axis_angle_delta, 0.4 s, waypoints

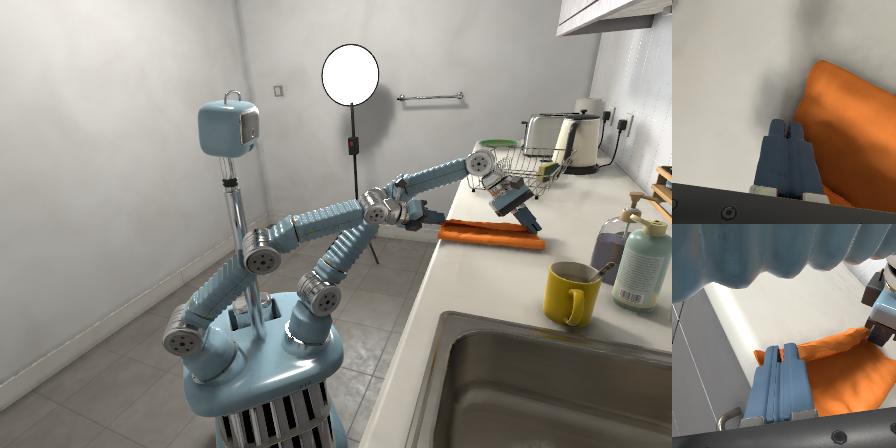R 212 553 934, 5 95 -32, 72 19 67, 3. L 387 725 932, 58 35 -73, -22 -80 -56, 3. Camera 1012 -49 1350, -87 30 -39, 36 93 -7

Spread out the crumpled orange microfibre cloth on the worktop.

right position: -0.2 0.1 0.0; gripper: 0.4
left position: -0.1 0.1 0.0; gripper: 0.4
